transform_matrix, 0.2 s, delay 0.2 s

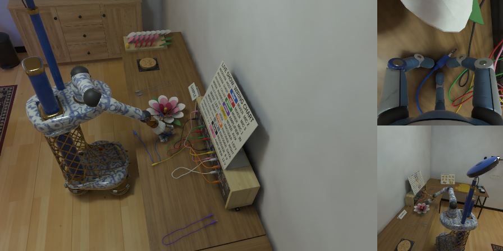R 431 -432 9, 54 -14 -83, 18 -94 28, 28, tips 0 -22 132, 19 11 132, -19 11 132. Base. Camera -141 -1496 1430, 38 56 -74, 86 -52 5
matrix: 0.820 0.180 0.543 0.431 0.300 -0.944 -0.139 -0.432 0.487 0.277 -0.828 0.009; gripper: 0.028; thumb: 0.000 -0.022 0.132; index: 0.019 0.011 0.132; middle: -0.019 0.011 0.132
base: 0.000 0.000 0.000

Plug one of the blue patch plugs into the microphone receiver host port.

matrix: 0.820 0.180 0.543 0.432 0.300 -0.944 -0.140 -0.432 0.487 0.278 -0.828 0.004; gripper: 0.016; thumb: 0.000 -0.017 0.132; index: 0.013 0.008 0.132; middle: -0.013 0.008 0.132
